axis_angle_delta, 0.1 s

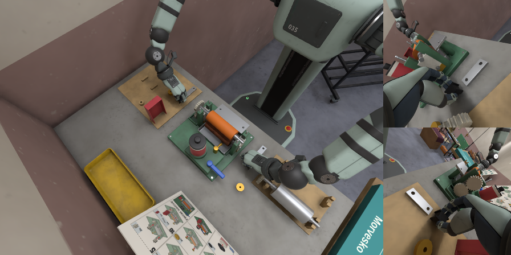R 517 -231 35, 1 -1 -100, -1 100 -1, 17, tips 13 25 104, 20 54 105, 5 55 105, -8 36 47. L 525 162 27, 0 0 -100, 0 100 0, 17, tips 13 -26 104, 20 -55 105, 5 -55 106, -8 -35 47. Base. Camera 779 164 715, -26 -34 -90, -72 69 -5

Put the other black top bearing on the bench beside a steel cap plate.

right position: 0.0 0.1 -0.4; rotation: -0.52 -0.85 -0.14 0.1; gripper: 0.2; thumb: 0.2 1.5 -0.5; index: -0.1 -0.8 -0.2; middle: 0.0 -0.7 -0.2; ring: 0.0 0.0 0.0
left position: -0.1 0.0 -0.4; rotation: -0.07 -0.97 0.22 0.1; gripper: 0.2; thumb: 0.1 -1.6 -0.5; index: -0.1 0.9 -0.3; middle: 0.0 0.9 -0.3; ring: 0.0 0.0 0.0
base: 0.0 0.0 0.0
